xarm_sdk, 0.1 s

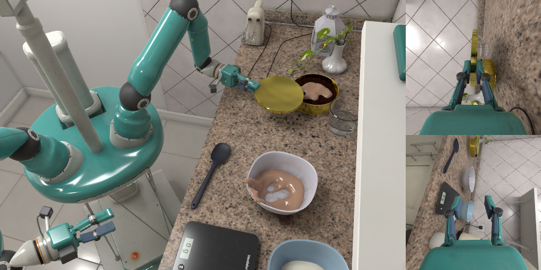R 497 -29 214, -8 97 -23, -2 23 97, 48. L 208 594 103, 91 42 -3, -3 -2 -100, 11. Camera 960 66 989, -58 23 -78, 47 88 -9
right.set_servo_cartesian([497.0, -29.0, 214.0, 103.3, -0.1, -175.3])
right.set_gripper_position(425)
left.set_servo_cartesian([207.8, 593.9, 102.9, -91.9, -0.1, -65.3])
left.set_gripper_position(100)

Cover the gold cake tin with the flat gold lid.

right.set_servo_cartesian([496.9, -28.9, 214.0, 103.3, -0.1, -175.2])
left.set_servo_cartesian([224.9, 626.2, 100.8, -91.9, -0.1, -55.3])
left.set_gripper_position(0)
